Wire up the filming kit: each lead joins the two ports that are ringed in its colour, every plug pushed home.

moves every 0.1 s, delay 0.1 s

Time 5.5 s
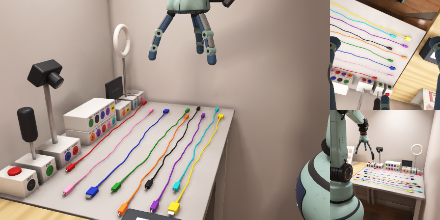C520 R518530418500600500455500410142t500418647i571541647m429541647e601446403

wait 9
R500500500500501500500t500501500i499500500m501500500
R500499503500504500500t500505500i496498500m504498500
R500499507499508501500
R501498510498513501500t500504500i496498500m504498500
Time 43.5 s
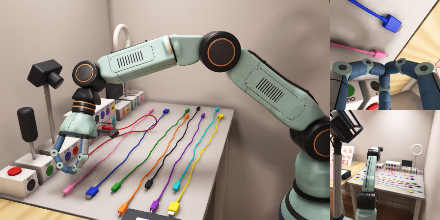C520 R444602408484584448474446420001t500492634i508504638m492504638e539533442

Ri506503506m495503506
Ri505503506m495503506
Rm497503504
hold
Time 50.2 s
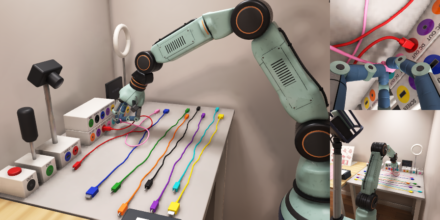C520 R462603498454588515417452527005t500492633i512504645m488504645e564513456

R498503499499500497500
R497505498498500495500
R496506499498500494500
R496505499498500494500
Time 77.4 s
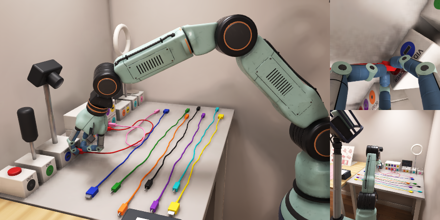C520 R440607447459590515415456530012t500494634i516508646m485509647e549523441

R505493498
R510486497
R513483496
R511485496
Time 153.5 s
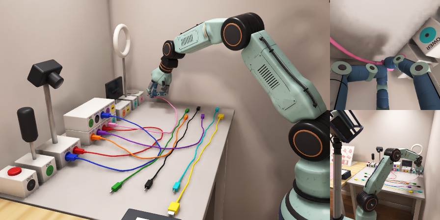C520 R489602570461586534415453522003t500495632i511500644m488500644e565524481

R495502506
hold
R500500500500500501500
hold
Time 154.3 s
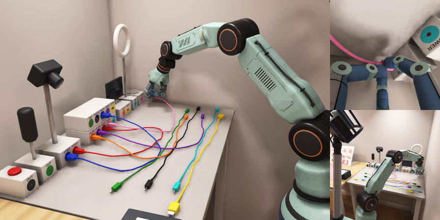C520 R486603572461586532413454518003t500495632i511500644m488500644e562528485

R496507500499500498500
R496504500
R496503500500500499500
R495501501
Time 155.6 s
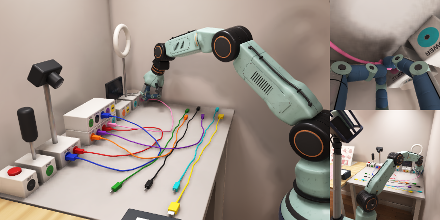C520 R482606573464588531411457518003t500494633i511498643m488498643e559534488

R493499502
R493500502
R494501502
hold
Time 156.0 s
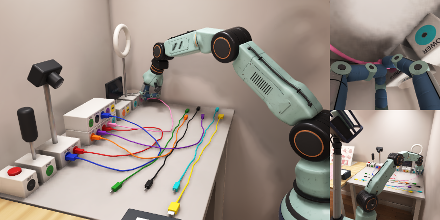C520 R480605574464588531412457518003t500494633i511497643m489497643e558535489

hold
hold
hold
hold
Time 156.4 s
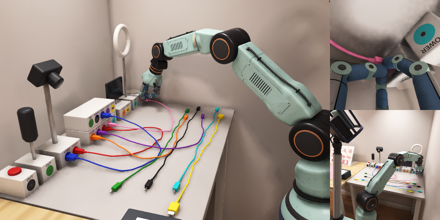C520 R479605574464588531412457518002t500494633i510498643m489498643e558536489

R498500500
hold
R498499501
hold
hold
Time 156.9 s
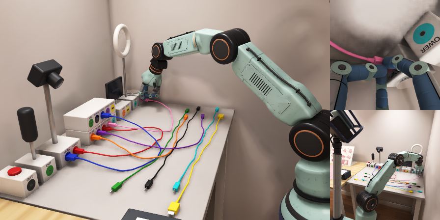C520 R479605574464588531412457518000t500495632i509499643m491500643e557536489

hold
Ri504507503m491504505
R500501500i506508503m488505505
hold
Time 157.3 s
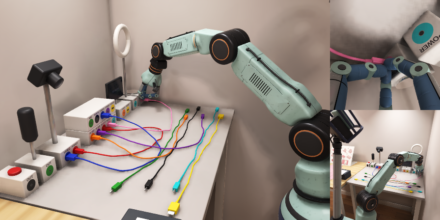C520 R479605574464588531412457518000t500494633i509503644m494505644e557536489

Ri507506502m489505503
Ri509509503m489506503
Ri510511504m489508503
Ri510513503m493508502
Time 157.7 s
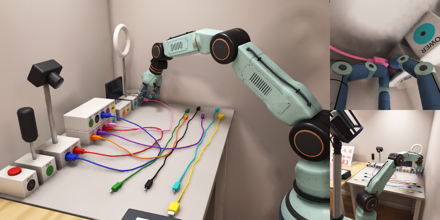C520 R480605574464588531412457518012t500495632i515507646m482508647e558536489

Ri507513503m498508502
Ri502511502m503508501
Ri498510502m508507500
hold
hold
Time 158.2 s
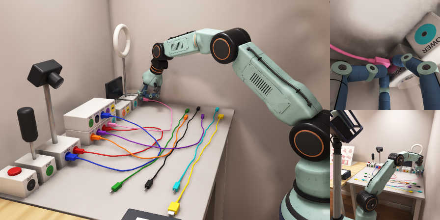C520 R480605574464588531411457518016t500495632i519510648m482510647e558536489

R498497500
R501495500500500500500
R506495498499501497500
R511498497498502494500i496496498m496496500
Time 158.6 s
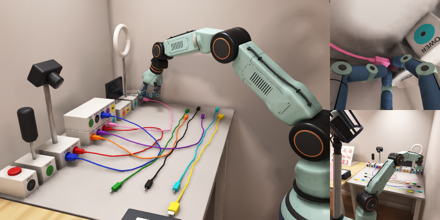C520 R480604574464588531411457518013t500495632i518512648m488512647e558535489

R513501496498502493500i495488495
R514502496498502493500i498491497
R510501497498502495500i500498499m500499500
Ri501502501
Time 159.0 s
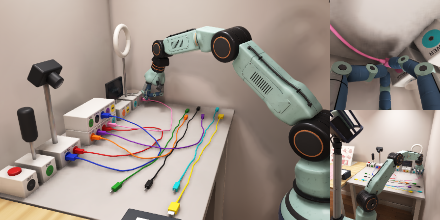C520 R486604572473592529408466521009t500495632i513506645m485508647e558535488

Ri501502501
R500500500
R502500499
R504500499500500499500
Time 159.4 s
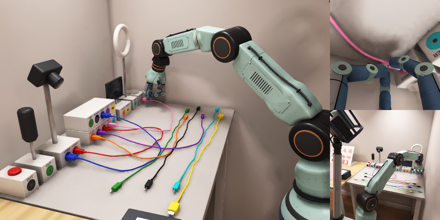C520 R487605572475593528408468523010t500495632i514508646m485509647e558535488

R503500499500500498500
hold
hold
hold
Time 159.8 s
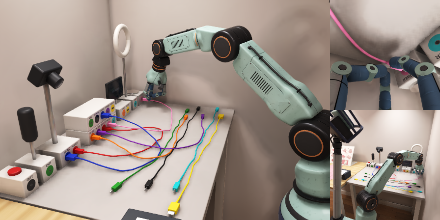C520 R488605571477593528407470523010t500495632i515508646m485509647e558534488

R500504500
R499508500
R497509501
R496507501
R497505501
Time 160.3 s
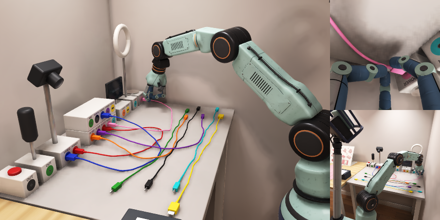C520 R488607572477593528407470523010t500495632i515508646m485509647e558535488

R499502500
hold
hold
hold
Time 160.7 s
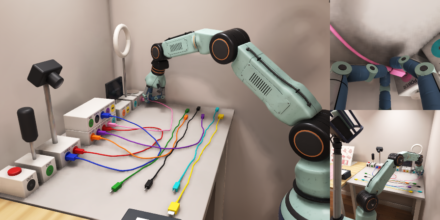C520 R487608572477593528407470523010t500495632i515508646m485509647e557536489

Ri486492495m516491493
Rm517491493
Rm516491493
Ri490495495m516492492
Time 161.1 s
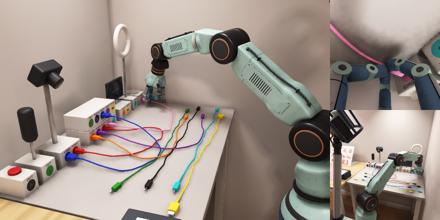C520 R487608572477593528407470523000t500495632i508504644m493503644e557536489

Ri484493491m518492490
Ri481493489m520492487
Ri479493486m521493484
Ri477495485m523496485
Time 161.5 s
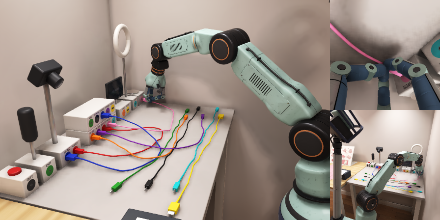C520 R487608572477593528407470523000t500493634i507501645m494500645e557536489

Ri476497485m524497485
hold
hold
R498500501
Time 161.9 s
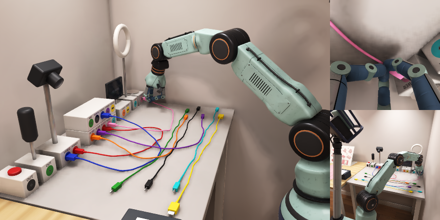C520 R487608572477593528407470523000t500493633i506502645m495501645e557536489

R495499502
R493499502
R492498502i492498495m506500495
R493499502i488498491m508501493
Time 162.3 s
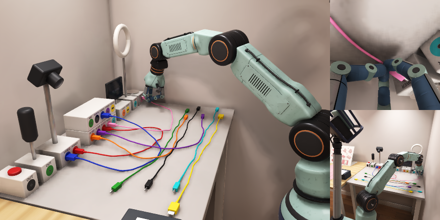C520 R485608572477593528407470523000t500493633i506502645m495501645e556538490

R494499502i485498490m510502493
Ri481498487m515501490
Ri478497485m520499487
Ri477498484m524498484
